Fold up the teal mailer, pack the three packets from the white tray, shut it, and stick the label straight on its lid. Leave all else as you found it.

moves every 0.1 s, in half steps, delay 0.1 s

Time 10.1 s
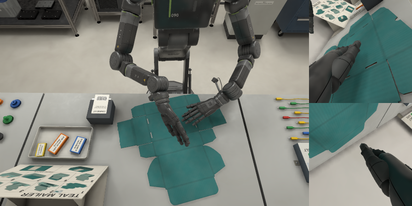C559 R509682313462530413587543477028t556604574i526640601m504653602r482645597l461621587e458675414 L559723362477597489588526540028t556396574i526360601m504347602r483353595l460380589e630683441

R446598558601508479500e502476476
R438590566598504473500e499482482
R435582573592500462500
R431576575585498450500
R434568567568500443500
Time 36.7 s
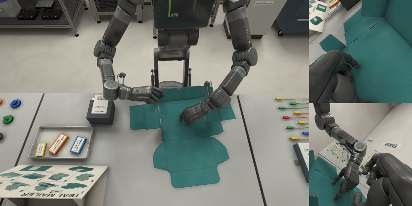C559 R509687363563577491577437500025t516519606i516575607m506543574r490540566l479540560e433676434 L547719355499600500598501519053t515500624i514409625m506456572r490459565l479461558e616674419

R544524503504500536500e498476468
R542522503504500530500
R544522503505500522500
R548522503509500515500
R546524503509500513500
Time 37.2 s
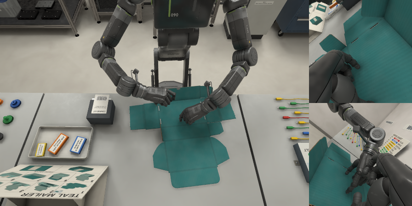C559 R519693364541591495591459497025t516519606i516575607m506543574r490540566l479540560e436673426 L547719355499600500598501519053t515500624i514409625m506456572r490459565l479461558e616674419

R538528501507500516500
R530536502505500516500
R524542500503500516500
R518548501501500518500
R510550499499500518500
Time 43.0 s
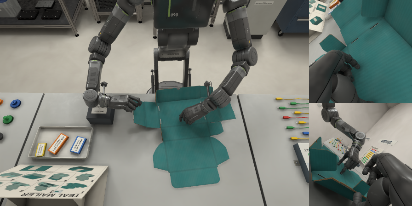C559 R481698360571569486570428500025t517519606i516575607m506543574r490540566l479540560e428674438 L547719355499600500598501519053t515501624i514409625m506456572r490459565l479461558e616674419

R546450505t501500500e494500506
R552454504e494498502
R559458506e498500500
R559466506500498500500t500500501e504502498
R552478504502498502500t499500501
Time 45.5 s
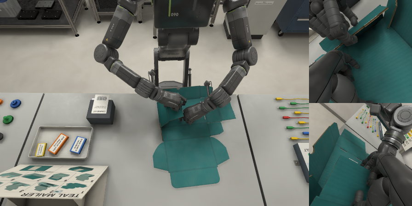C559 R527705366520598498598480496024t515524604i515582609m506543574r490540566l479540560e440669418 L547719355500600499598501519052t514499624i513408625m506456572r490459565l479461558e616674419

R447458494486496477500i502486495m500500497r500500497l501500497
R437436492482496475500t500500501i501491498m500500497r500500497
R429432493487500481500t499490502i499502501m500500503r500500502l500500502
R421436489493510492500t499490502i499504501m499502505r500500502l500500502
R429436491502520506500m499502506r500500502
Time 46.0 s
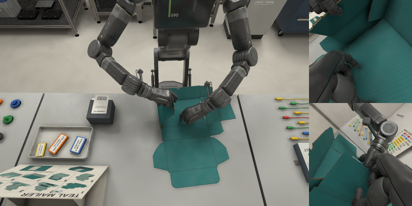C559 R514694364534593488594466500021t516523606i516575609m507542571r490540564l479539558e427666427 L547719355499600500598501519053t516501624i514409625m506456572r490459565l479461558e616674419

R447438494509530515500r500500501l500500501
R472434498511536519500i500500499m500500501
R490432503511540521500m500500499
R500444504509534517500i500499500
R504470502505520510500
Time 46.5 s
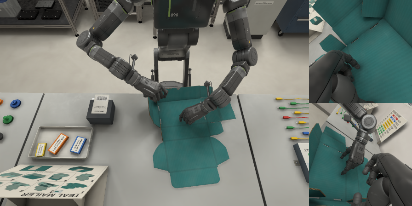C559 R504678363517598487594480472026t516519606i516576607m506544575r490540566l478539560e420655426 L547719355499600500598501519053t515500624i514409625m506456572r490459565l479461558e616674419

hold
hold
hold
Rt500499501i500501502m500499501
Rt501495508i500507510m500500511r500499505l501499501
Rt502486516i501519517m499509532r499502527l502497513
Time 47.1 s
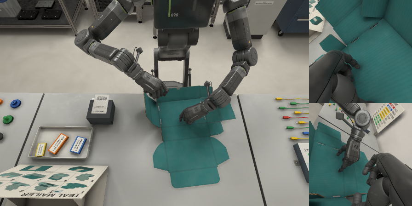C559 R504676364514598487593483466027t516518607i516576609m506543575r490540566l478539560e420654425 L547719355499600500598501519053t515500624i514409625m506456572r490459565l479461558e616674419

Rt499476515i503524513m498538546r497528550l499509538
Rt500476507i505517505m498559536r497561547l493541546
Rt499485501m499551516r499559526l491562528
Rt499494500i502505499r500533505l495552504
Rt498497499m500509499r500514498l499527493
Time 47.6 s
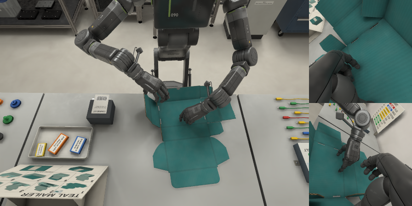C559 R504676364514598487593483466096t516490623i521602625m504602626r487597623l472588609e420654425 L547719355499600500598501519053t515500624i514409625m506456572r490459565l479461558e616674419

Rt499499500r500508498l500510495
hold
Rr500502500l500502499
hold
hold
Rt500503501i500492501m500495500r500496500l500497502 L508498505500498504500m500500501
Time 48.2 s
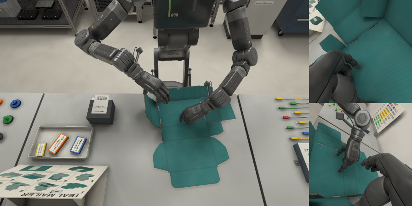C559 R504676364514598487593483466096t515488623i521606624m504606625r487607622l472604602e420654425 L547719355499600500598501519053t515500624i514409625m506456572r490459565l479461558e616674419

Rt500509501i500486501m500490500r500490500l501493504 L510470505499496510500t500500501i501498500l500500501
R502498500t500511501i500485501m500487500r500488500l501491504 L512434503497492516500t501502500i501497500m500500501r500500501
R508496503502504500500t500512500i500487500m500487500r500488500l501491504 L512406503495492520500t500503500i500497500m500500501
R535494510506522504500t500511500i500487500m500488500r500488500l500492503 L513398507495492520500t500502500
R565494514513544509500t500512500i500489500m500488500r500488500l500491502 L513404509495492520500i500499500
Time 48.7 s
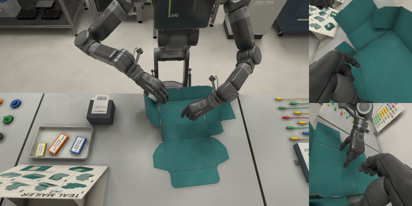C559 R506676363512599489591484461068t515503624i521584625m504588625r487590622l473592608e421655424 L549704356487599497596514524057t515502624i515405625m506457574r490459566l478461559e623673422

R587496512517558511500t500513500i500495500m500489500r500489500l500491501 L515416515493490520500
R589502508517560511500t500504500i500498500m500495500r500495500l500494500 L522432527494490522500
R581526509515556509500t500503500i500499500m500497500r500496500l500495500 L527452548494490522500
R563552508511546507500t500501500i500498500 L533468566494492524500
R539584507506532504500t501513498i500493499m500496499 L538486584492492525500
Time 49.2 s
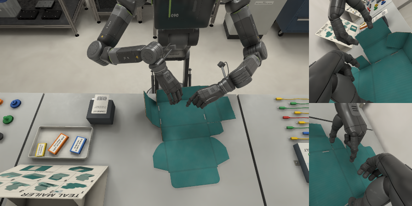C559 R525681366501600499564499423050t515513624i521578625m504578625r488579622l473581609e440661411 L554688364469594489589533530057t515502624i515404625m506457574r490459566l478461559e634675433

R518604505502518502500t500501500i500499500m501500500 L538496590492492525500
R506614504500510500500t500499500i500502500 L538502594492492523500
R502614502500506500500m500501501e502540536 L538504594492492523500
R502608502500506500500e504536534 L538504592492492523500
R502598502500506500500e506532530 L538508590492492525500
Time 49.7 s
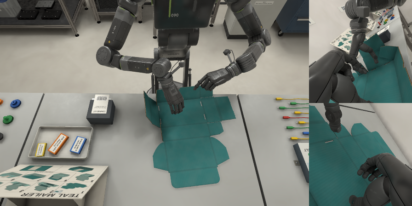C559 R528708366500600501555501417047t515516624i521577625m504578625r488578622l473581609e443672418 L563688386452585479578552533057t515502624i515404625m506457574r490459566l478461559e649676464

R500574502 L534518584490492525500
R498546500 L529532574490492525500
R498528500 L522542557490494523500
R498524500 L515544543491494521500
R498518502 L508532524495496512500
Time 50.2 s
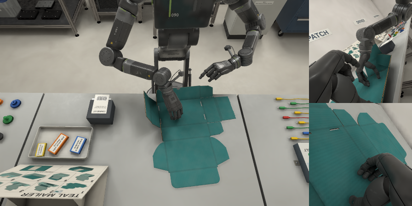C559 R528719366501600500554500416047t515515624i521577625m504577625r488578622l473581609e444676422 L569694403438571468564570532057t515502624i515404625m506457574r490459566l478461559e645677493

hold
Rm500501501
Ri501501501
Rt500501501m501502501
hold
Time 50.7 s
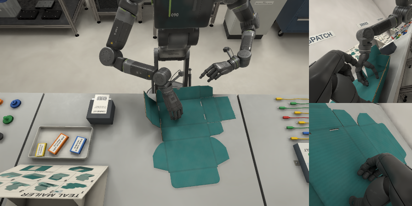C559 R528719366501600500554499416046t515515624i521577626m504577625r488578622l473581609e444676422 L569696404436570467562572532057t515502624i515404625m506457574r490459566l478461559e643678496

Rm500503501
Ri501502500m500503500 L498500494
Rt500501500
hold
hold
Ri500502500 L500512494500500502500t500497500i500503500
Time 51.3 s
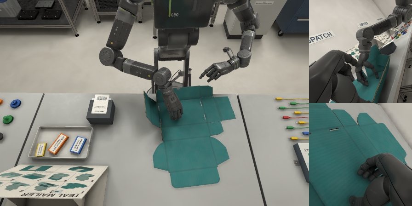C559 R528719366501600500554500416047t515516624i521577625m504578625r488578622l473581609e444676422 L569696404436570467562571532057t515502624i515404625m506457574r490459566l478461559e643678496

L499526492t500494499i500509495
Rm500501501 L499534490498500502500t500490494i500512489
L499534490t500488486i501513483
L499536490500500502500t501489484i501510487
Ri501502501 L501536490500500502500t501491488i500503493
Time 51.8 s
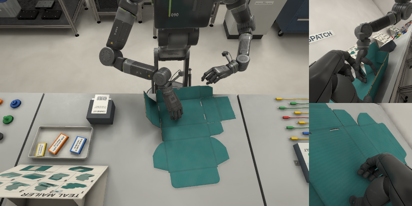C559 R528719366500600500554500416047t515516624i521578625m504578625r488578622l473581609e444676422 L569704402435568467561573531032t516487612i516423609m506457574r490459566l478461559e638682495

L501536490i500502499
Rm500501501 L501534490498500502500t499499501i500503500
L499534490t500499500i500501500
Rt500502500i500503500 L501530488
L508508477i500499500
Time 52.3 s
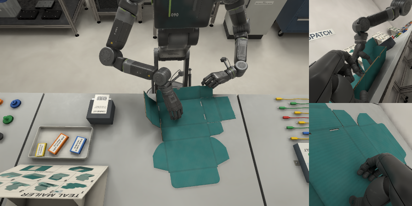C559 R528719366501600500554499416047t515515624i521577626m504578625r488578622l473581609e444676422 L570712400434567466559574531026t516482607i516425607m506457574r490459566l478461559e633686494

L514484465
Rm500500501 L511470457504504494500
L501470454507510485500
L489472455509512481500
L481474459509512481500
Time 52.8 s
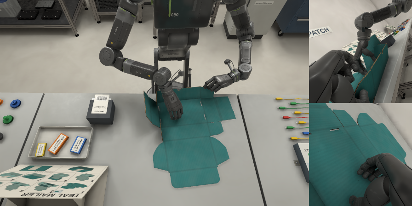C559 R528719366501600500554500416048t515515624i521578625m504578625r488578622l473581609e444676422 L571707391438573472567568530026t517482607i516425607m506457574r490459566l478461559e639685482

Ri500501500 L472476466509512481500
Rt501503500 L462478471507510481500t499500499
L454482475507510481500e511486431
L449488483507510481500t499499499
L447494492505508484500t500499499
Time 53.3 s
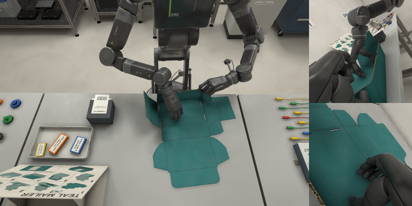C559 R528719366500600500554500416048t515515624i521578625m504578625r488578622l473581609e444676422 L562703385448584483579555527027t516482606i516425607m506457574r490459566l478461559e643681464

L444498498505506490500t500498499
Rt501504500 L446504504512504499500
L452512507524502506500
L461518509535500510500
Ri500500501 L465520510541500511500
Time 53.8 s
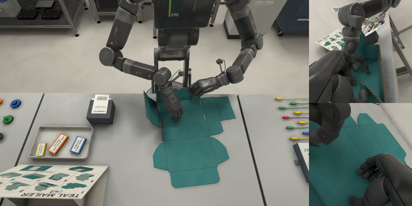C559 R528719366501600500554500416048t515515624i521579625m504578625r488578622l473581609e444676422 L550705387448586497581550532025t516481606i516425607m506457574r490459566l478461559e638684456

Rt502505500i500500501 L467524514543500513500
Rt502505501i500499500 L471524516539500513500t500501501
Ri500500499m500501500 L481516513525500508500
L494504502508500501500t501501501
L517482483483498493500
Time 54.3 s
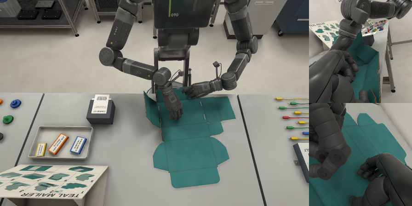C559 R528719366500600500554500416047t515516625i521578625m504578625r488578622l473581609e444675422 L544709391442579519577546544026t516481606i516425607m506457574r490459566l478461559e633686454

L538460467465494488500
Rt502504499 L566452469451492483500
L585458480450490479500
L589472486460492475500
L581486478474494474500t499500500
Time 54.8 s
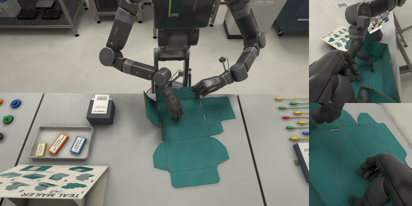C559 R528719366500600500554500416048t515515624i521578625m504578625r488578622l473581609e444675422 L561700384455588486582547533026t517482607i516425607m506457574r490459566l478461559e645679460

Rt502505500i500500501 L566506445488496475500
L556522410498498474500
L550530384504500474500
Ri500499500 L550532374506500474500
Rm500500501 L549534370506500474500
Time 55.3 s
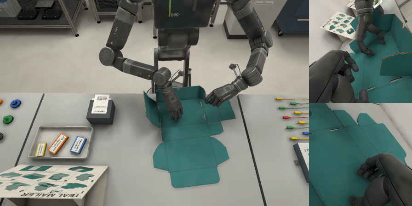C559 R528719366501600500554500416047t515516624i521578626m504578625r488578622l473581609e444676422 L577705363476595483590529533026t516481607i516425607m506457574r490459566l478461559e644674445

Rm500500501 L548534376504500474500
L541536397504500478500
L529538424503500484500
Rt502506500 L515544455501500490500
L502548478
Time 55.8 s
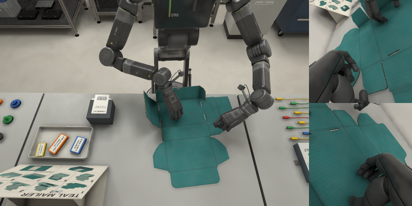C559 R528719366501600500554500416047t515515625i521577625m504577625r488578622l473581609e444676422 L586715340491599487594513533026t516481607i516425607m506457574r490459566l478461559e633670426

L495546492
Ri500501500 L492540497
Rt502507499 L486524499
L482510497
hold
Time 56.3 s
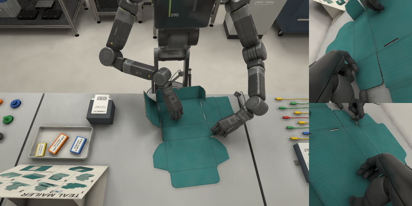C559 R528719366501600500554500416047t515516624i521577625m504577625r488578622l473581609e444676422 L584723339492599486594513533027t516482607i516425607m506457574r490459566l478461559e629672425

L492500499
Lt501499499
L494500500500500500500
Rm500501501 Lt501498499
Rt501505500 L494500500
L492494501498500504500
L492482499497502510500
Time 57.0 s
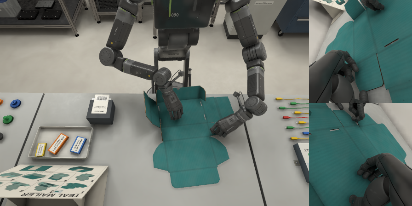C559 R528719366501600500554499416045t515517624i521577625m504577625r488578622l473581609e444676422 L584723339492599486594513533027t516483607i516425607m506457574r490459566l478461559e629672425

L490470499495502516500
Rt501504501i500502501m500502501 L486462499494502522500t502497499
L484460501492502525500
L480460501490504527500t502497498
Rt501503500i500502500 L476462500490504529500
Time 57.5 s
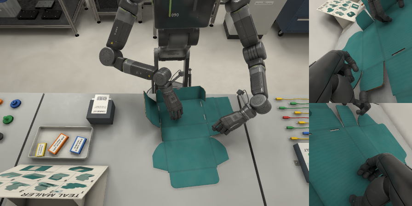C559 R528719366500600500554500416045t515518625i521577626m504578626r488578622l473581609e444675422 L582714338475595479591531529027t516482607i516425607m506457574r490459566l478461559e630674427

L472466500492504531500t502497499
Rt501502500 L464470498492502527500
L458480499493502520500t503499499
Rt501501499 L450490497497502512500t502499500
Ri501502500m501501500 L444504496t502501501
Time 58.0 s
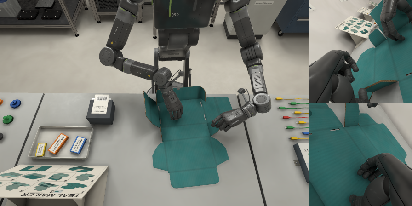C559 R528719366500600500554500416045t515518625i521578626m504578625r488578622l473581609e444675422 L575706338457587474584549525022t516478604i516425607m506457574r490459566l478461559e627676428

Rt501500500 L438512496500504502500t502503502
L434520497500510502500t501506503
L437514494500510502500t500506502
Rt500499500 L445510494
Rm500501501 L451516493
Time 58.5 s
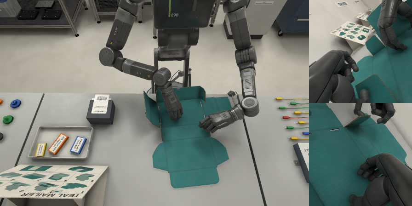C559 R528719366501600500554500416046t516517624i521578625m505578625r488578622l473581609e444676422 L560709337455586477585549520027t518483607i516425607m506457574r490459566l478461559e619677424

L454526495t499501500
L460532495t499500500
Rt499499501 L468540498500502502500t499499500
L478534498500504500500
L490518499t499499500
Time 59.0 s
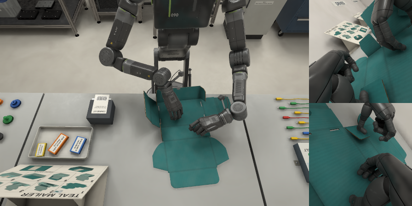C559 R528719366501600500554500416046t516517624i521578625m504578625r488578622l473581609e444676422 L551717336454586478585550519027t516483607i516425607m506457574r490459566l478461559e611679422

Ri500502500 L506488500498500500500e514496501
Rt499498500m500502501 L526460502500496500500t500499499
L544444503
Rm499502501 L557444506t500499500
Ri499502500 L567452507502498502500
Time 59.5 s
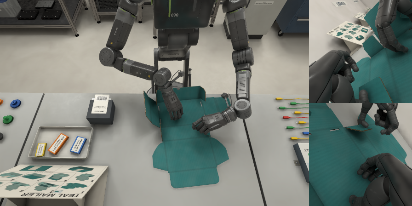C559 R528719366501600500554500416046t515517624i521578625m504577625r488578622l473581609e444676422 L558708336455586477585549520026t516482606i516425607m506457574r490459566l478461559e619677423

Rt498498500 L573452507508494503500
Rt499498501 L567450505521486509500
Ri500501501 L549450507535478514500
L529458510547472517500
Rm501503501 L511472513554470520500
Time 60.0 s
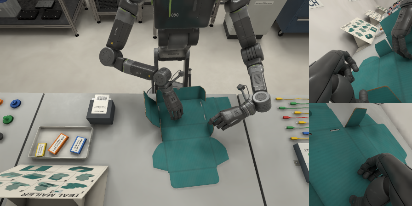C559 R528719366501600500554500416046t515517625i520579626m503577625r488578622l473581609e444676422 L572696339450586489576549542026t516481607i516425607m506457574r490459566l478461559e629674427

Rt499497500i501500500 L503482516556468520500
L501486518556466520500
L501486518556466520500e525498520
L499488520556468522500e525498520
Ri501500500m500503501 L501488520556468522500
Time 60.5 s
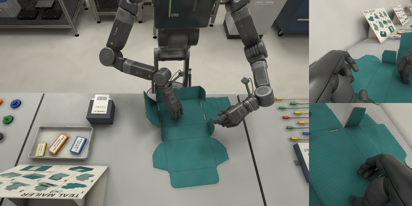C559 R528719366501600500554500416047t515516624i521578626m504578625r488578622l473581609e444676422 L572692344435575512551531580026t516481607i516425607m506457574r490459566l478461559e634674431

L501488520556468522500
Ri501499500 L501488520556468520500
Ri500499500 L499488520554468520500
L499490516543474517500
Rt499497501
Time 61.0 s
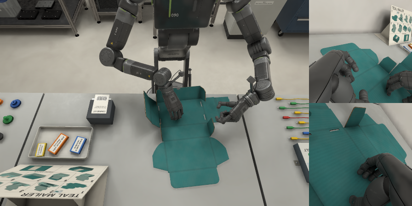C559 R528719366501600500554500416047t515516624i521578626m504578625r488578622l473581609e444676422 L572689349419554521524498597026t516481607i516425607m506457574r490459566l478461559e639674437

hold
L498498498500500500500
Ri500499500
Rt499496500
Lt501504505i499493504m500499505r500501501
Lt501518512i500476507m498488524r499500513l501501507
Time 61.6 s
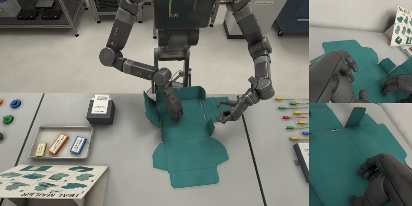C559 R528719366501600500554500416047t515516625i521578625m504578625r488578622l473581609e444676422 L572689350418553522522495597028t516482608i516423609m506456575r490460566l478461559e639674437

Ri500499500 Lt501534512i502458503m497454540r497476541l499495529
Lt499545498i505459496m498423528r494434545l494461544
Lt496537488m500427506r498413520l489422521
Rm500504501 Lt496520488i503487494l491425495
Lt500506494l499458483
